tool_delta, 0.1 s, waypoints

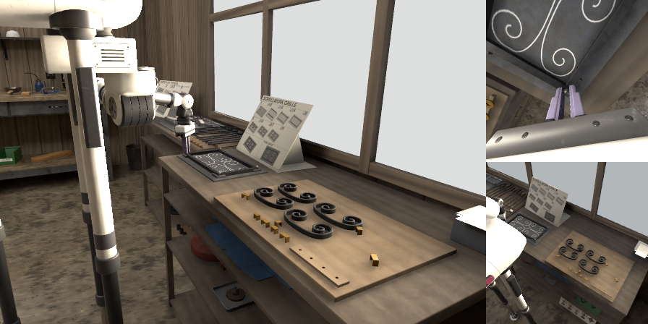R -254 402 1547, 1 100 0, -26 1 -96, 12. Base. Camera 434, 0 28 96, 100 -1 0

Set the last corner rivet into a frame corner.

R500500501499499500488 B500500500
